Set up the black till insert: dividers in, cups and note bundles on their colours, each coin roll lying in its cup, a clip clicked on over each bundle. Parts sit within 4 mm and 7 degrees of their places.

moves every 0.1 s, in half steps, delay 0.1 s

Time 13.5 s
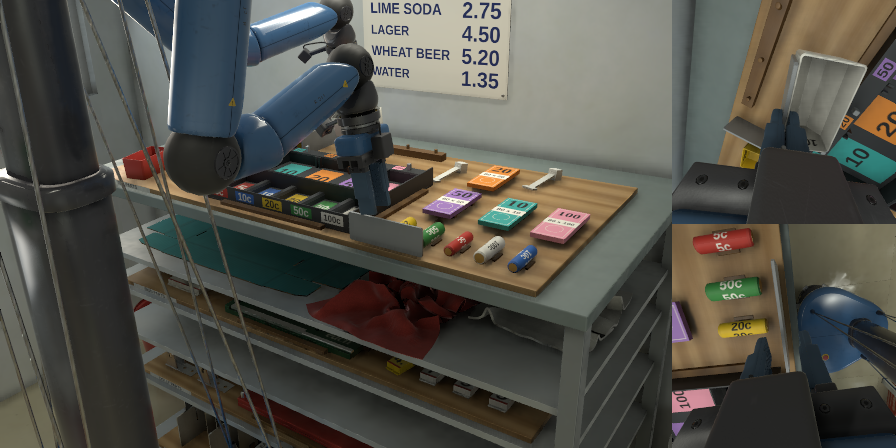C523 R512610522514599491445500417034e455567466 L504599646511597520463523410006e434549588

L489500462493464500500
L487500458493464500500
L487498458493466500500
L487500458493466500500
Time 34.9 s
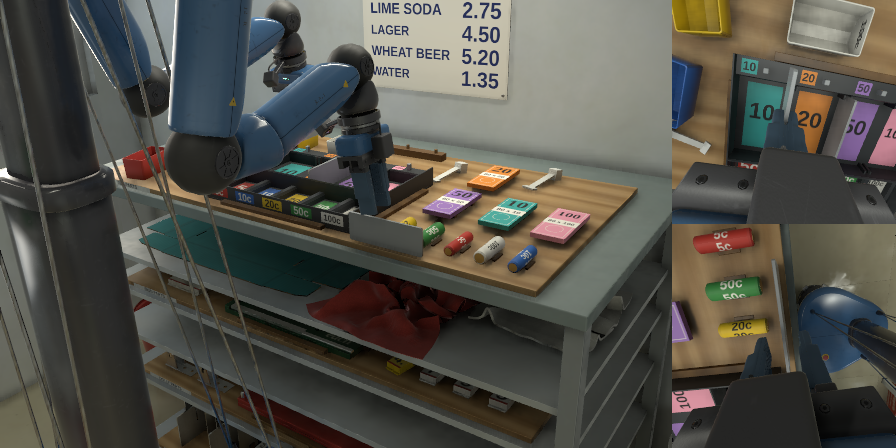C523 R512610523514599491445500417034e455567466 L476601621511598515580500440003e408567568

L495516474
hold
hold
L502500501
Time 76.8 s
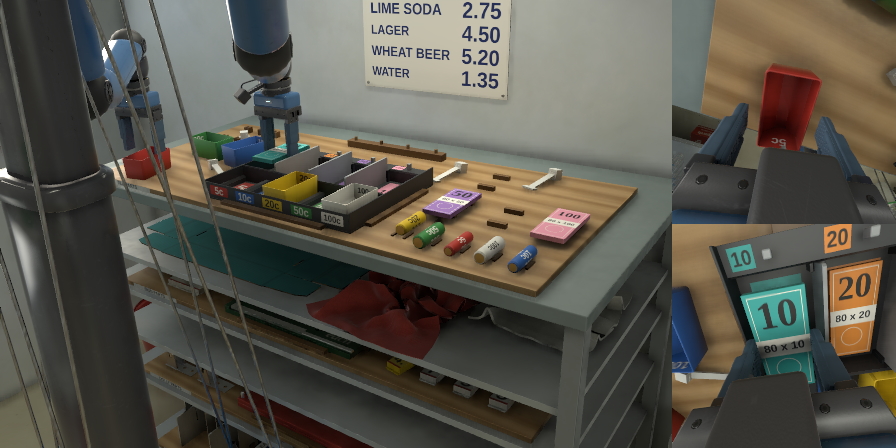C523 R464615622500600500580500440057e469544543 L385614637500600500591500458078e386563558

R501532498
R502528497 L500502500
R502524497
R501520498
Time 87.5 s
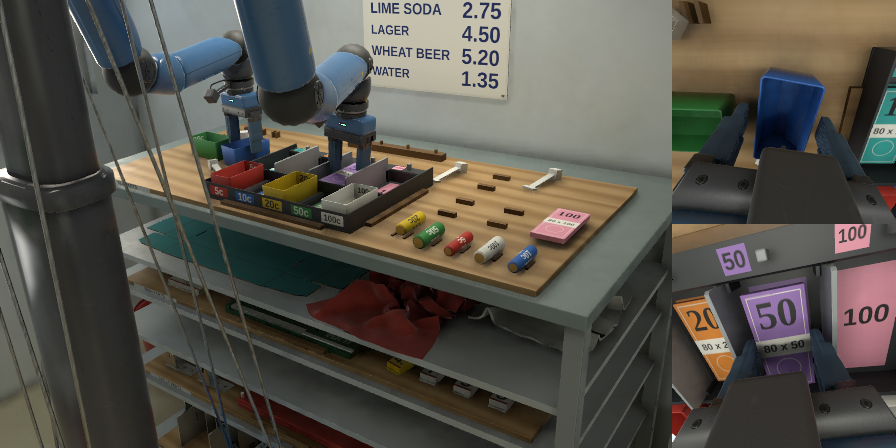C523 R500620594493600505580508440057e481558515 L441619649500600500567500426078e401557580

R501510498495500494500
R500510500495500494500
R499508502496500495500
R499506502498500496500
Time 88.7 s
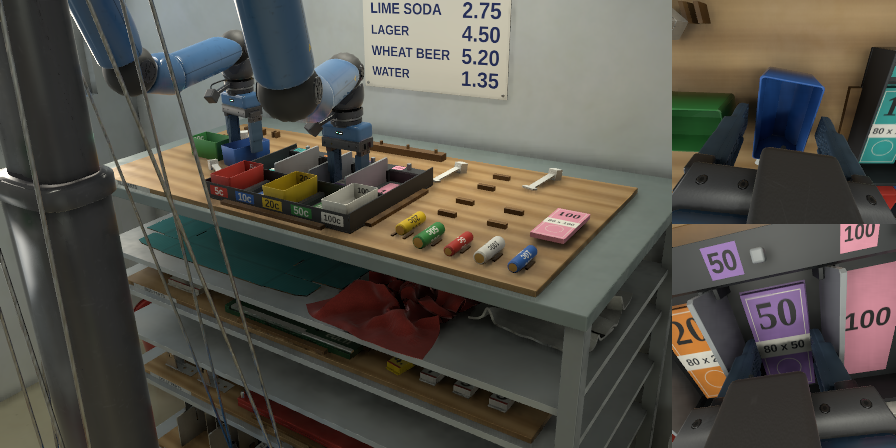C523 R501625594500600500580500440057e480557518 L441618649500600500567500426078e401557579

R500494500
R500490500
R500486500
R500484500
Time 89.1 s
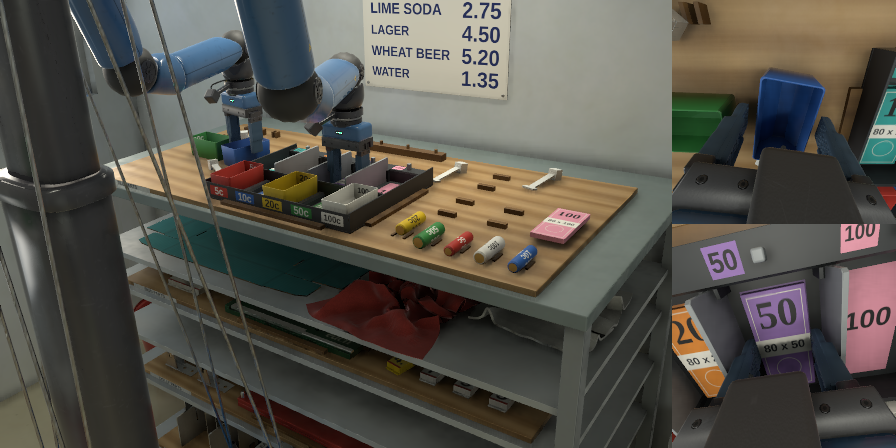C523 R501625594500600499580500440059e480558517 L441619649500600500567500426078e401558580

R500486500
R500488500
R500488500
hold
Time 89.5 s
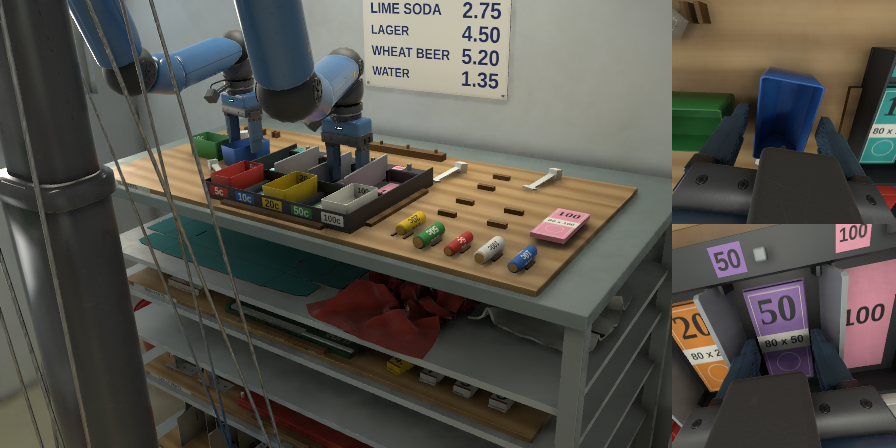C523 R501622594500600500580500440059e480558517 L441618649500600500567500426078e401557579

hold
hold
R500498500500500500490 L498500499500500500476
hold
L500498500
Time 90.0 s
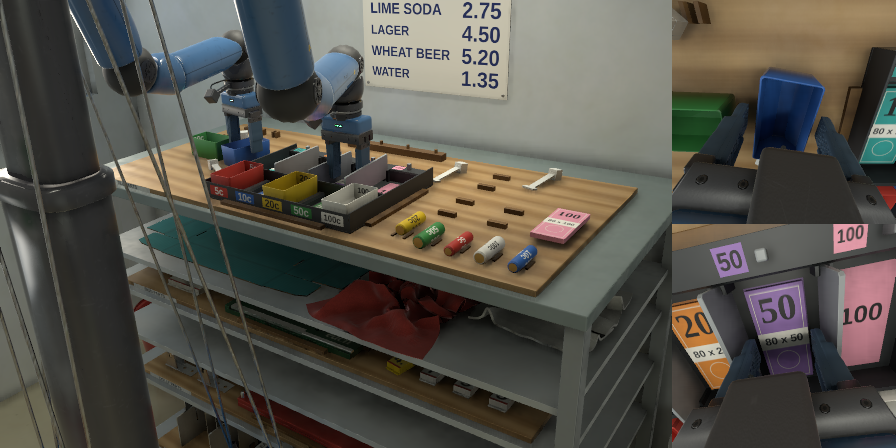C523 R501621594500600500580500440058e480558517 L441619649500600500567500426078e401558579

hold
hold
hold
R498488499 L500484500
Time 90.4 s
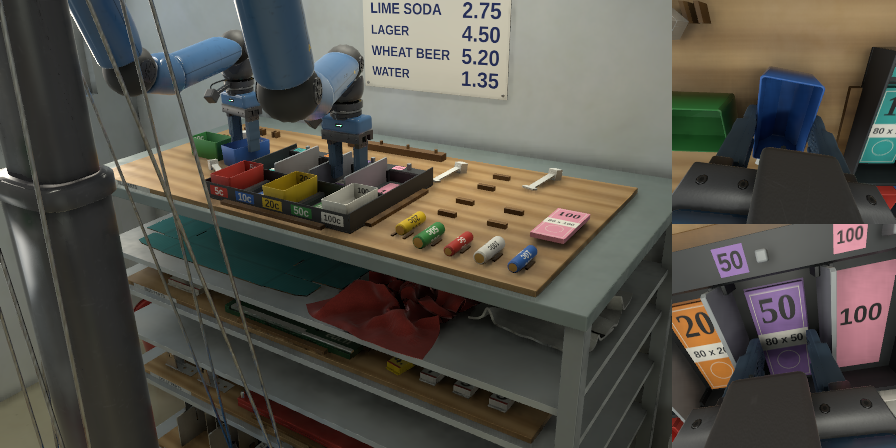C523 R501621594500600500580500440050e480558517 L441618649500600500567500426057e401557580

R498468499 L500458500500500500496
R502446497 L502434491
R508426493 L505418476
R527432478 L512428451500496500500
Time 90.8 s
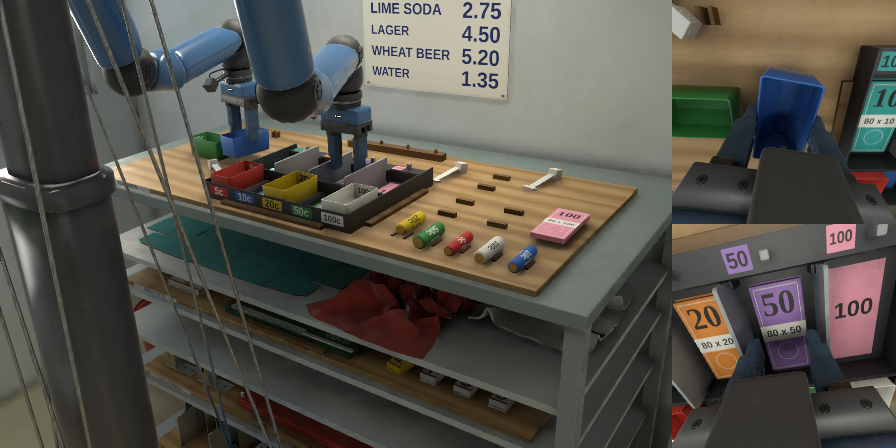C523 R501613594500600500580500440050e480558517 L441608648500600500567500426057e401558578

R557462458 L521458423500492500500
R578488441500502500526 L526484404499490502500
R584498436 L528496398497490500500
R586502437 L526500399498492499500
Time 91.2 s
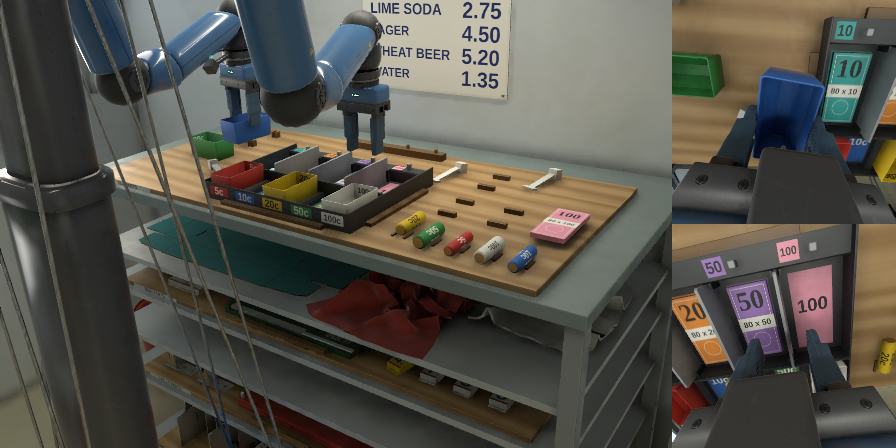C523 R514605584500600500579500439050e483559511 L445600631500600501571501430057e398561567

R584504439 L525502401498492499500
R583502440 L525502401498492499500
R583502440 L526502399498492499500
R583502437 L528502401500492500500
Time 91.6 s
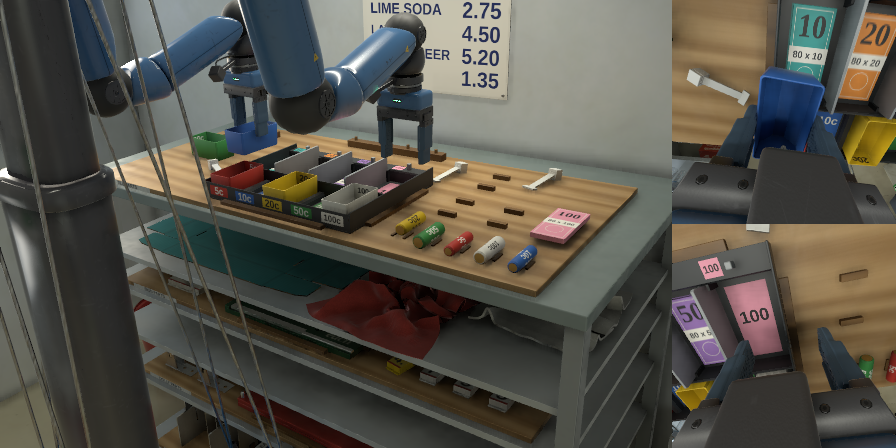C523 R533606570500600500579500439076e487560506 L451600609500600500576500435057e392563557

R583502437 L528500401499490502500
R584502439498502499500 L524506413497492500500
R586502440 L517518438498494499500
R584502439 L509518464
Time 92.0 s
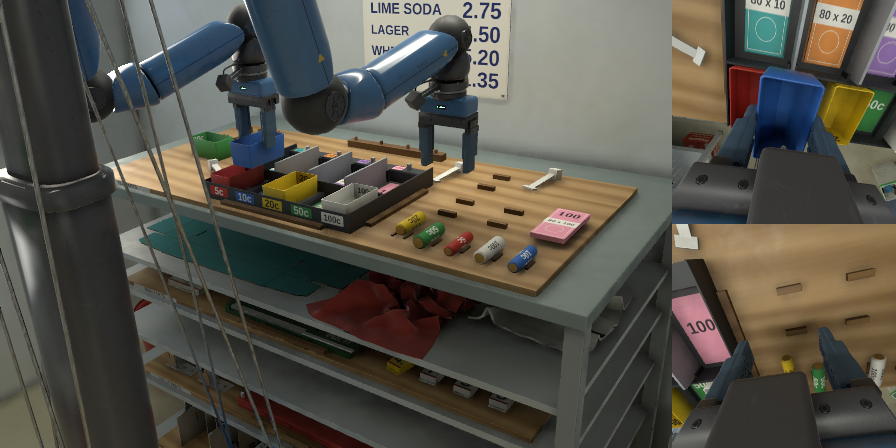C523 R551606557500600500579500439076e493559505 L456601589499600500579501439057e387563553

R583500440 L504508485
R583500440
R583502440 L500500500
R583502437500502500500
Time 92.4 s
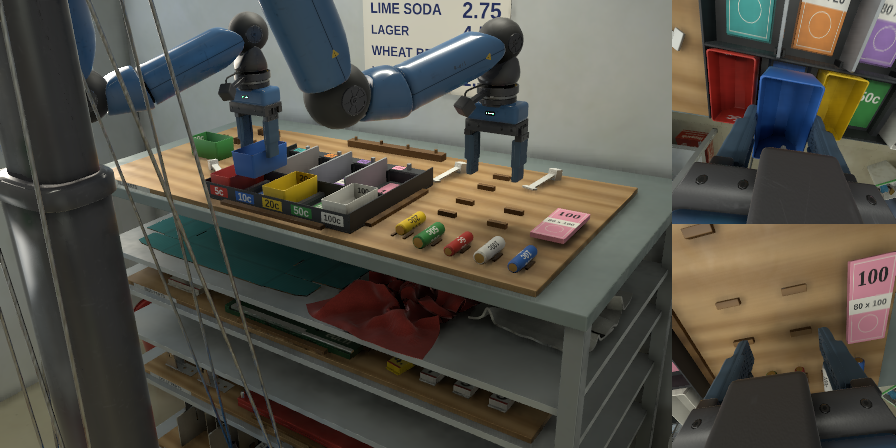C523 R568606545500600500579500439076e500557504 L457603586500600500580500440057e387563553

R584502439
R575512444
R560532455
R537546471
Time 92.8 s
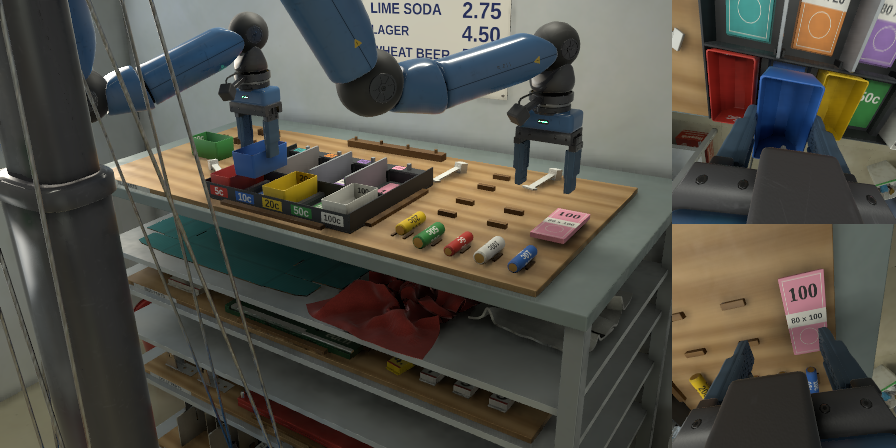C523 R587609530499600500578500438076e514551502 L457603586500600500580500440057e387563553

R516550489
R502540501
R498518503
hold
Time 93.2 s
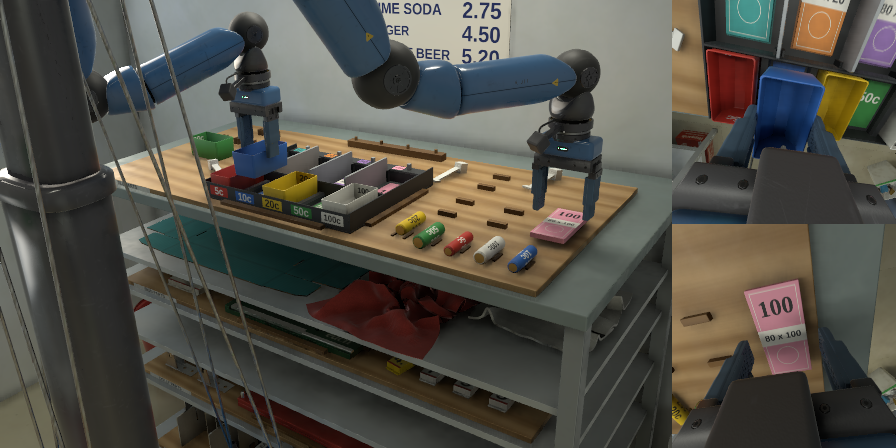C523 R591618528500600500578500438076e516550502 L457603586500600500580500440057e387563553

hold
R498510499501498498500 L501516498
R500518497501496498500 L501534498
R500520497500496500500 L500540500
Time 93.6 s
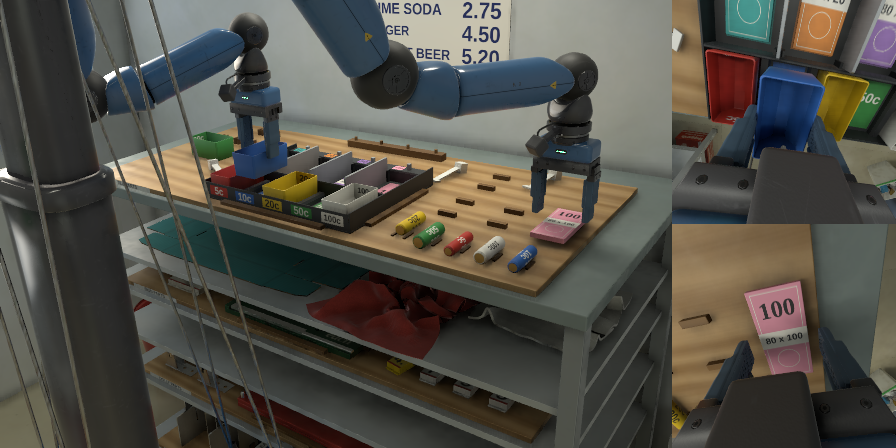C523 R591619528500600500579500438076e515551502 L457604586500600500580500440057e387563553

R500518500 L500536500
L500534500501500498500
L500532500
L498526499
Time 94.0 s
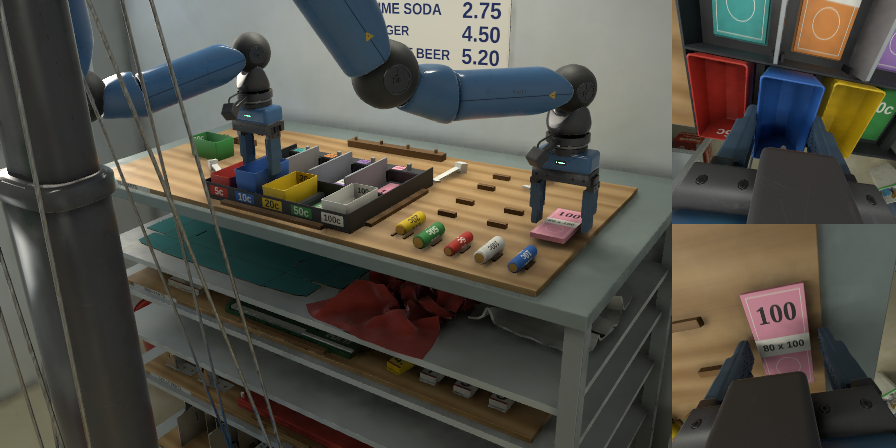C523 R591623528500600500580500440076e516550502 L458614586500600500580500440057e385563552

R498500499 L498520499
L500510500
R500500500
L500500500
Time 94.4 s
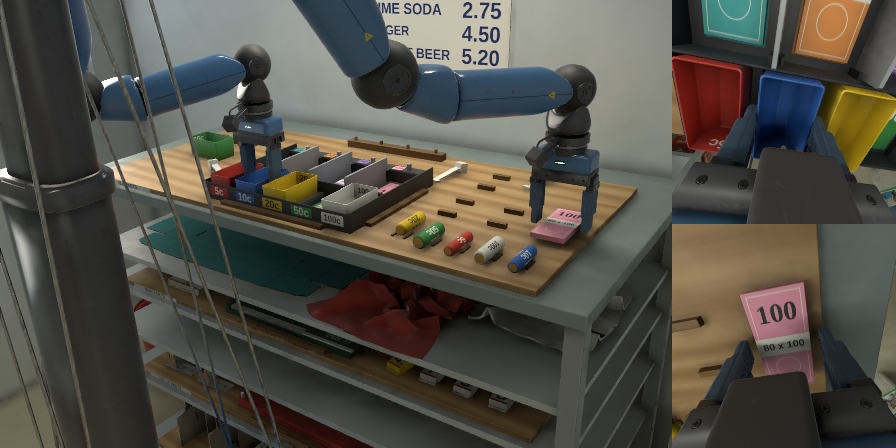C523 R591623527500600500580500440076e516550502 L457618586500600500580500440057e385563552

hold
R500500500500500500460 L500500500500500500510
R500500500500500500460 L500500500500500500505
R500498500500500500460
R500498500500500500460
R500500500500500500460
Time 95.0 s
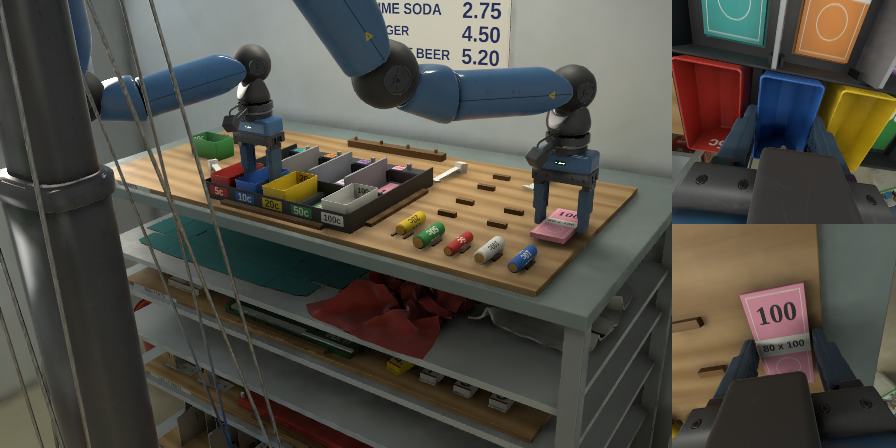C523 R591623528500600500580500440058e516550502 L457618586500600500580500440058e385563552

R500500500500500500490
R500494500500500500490 L500494500
R500472500500500500490 L499468502
R496446502 L496444505
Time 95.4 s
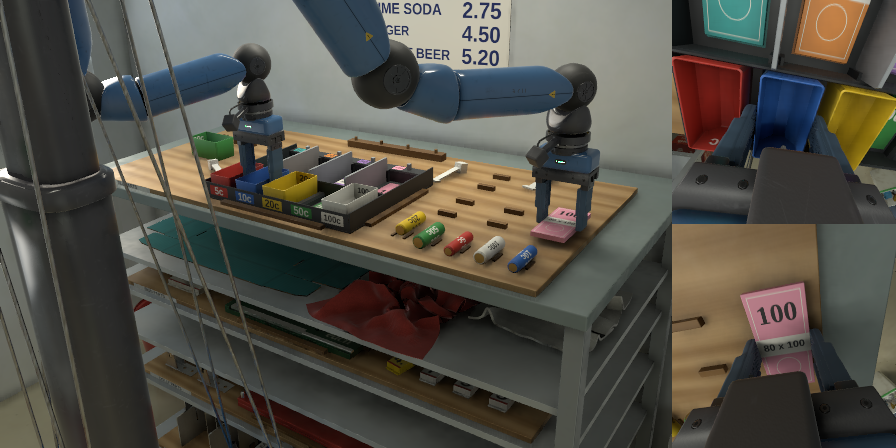C523 R591622528500600500580500440057e516550502 L457616586500600500580500440062e385563552

R479430514 L490442520500492500500
R460430530 L481456535500482500516
R439454544 L472478549500472500500
R423482555 L469494557500466500500
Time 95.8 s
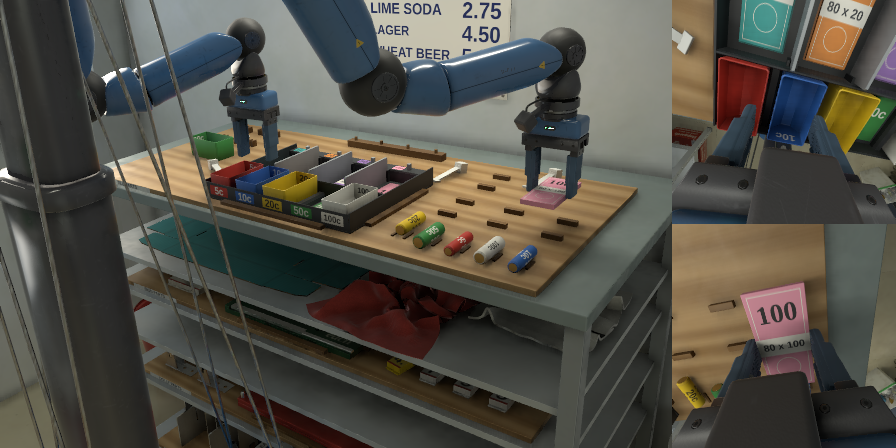C523 R585608532501600500580499440057e511553502 L455605591500600501585500448062e386563553

R417498560 L467500563500462500500
R418500561 L466502565499462502500
R420500559 L465502566500462500500
R420502559 L465502566502462501500
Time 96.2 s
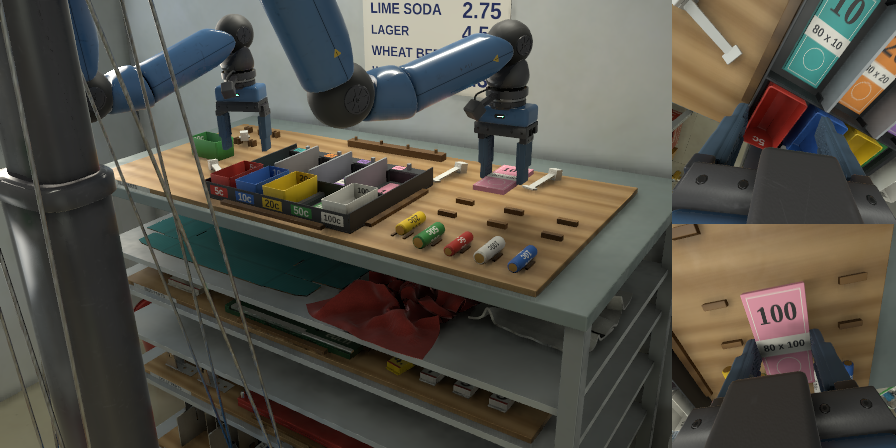C523 R565607547501600500580499440057e497558504 L446606607501600500598499478078e388563555

R418502558 L466502565502464501500
R417500560 L466502565502464501500
R418500561 L465500566500462500500
R420500559 L465502566500462500500
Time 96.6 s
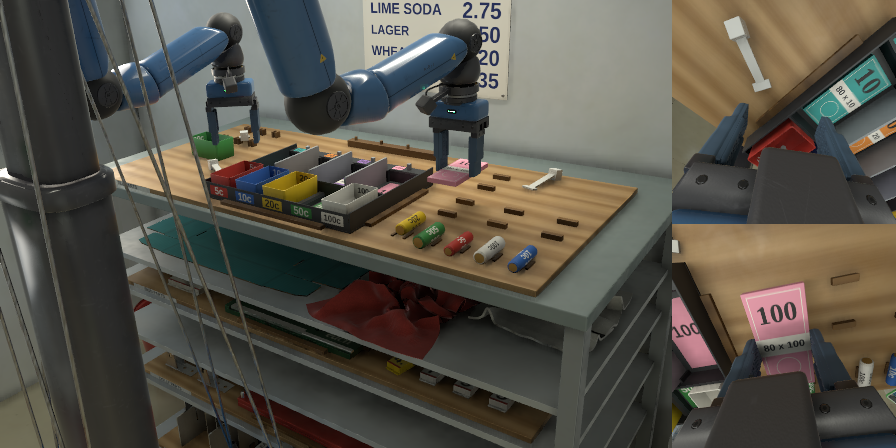C523 R546607560501600500580499440057e489560505 L439606622500600500600500507078e391563559

R420500559 L466502567502464501500
R420500559 L466502565502464501500
R420500559 L466500565500464500500
R422502556 L465500566500464500500
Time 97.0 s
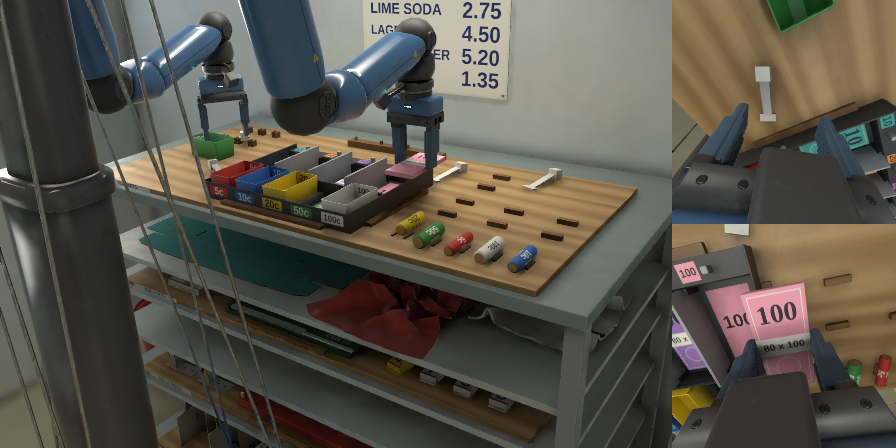C523 R531608572501600500580499440057e486560506 L432607635500600500595500531078e393562565

R439510544 L465502566502462501500
R461518528 L465502566502462501500
R482512514 L466500565500464500500
L466500565500464500500
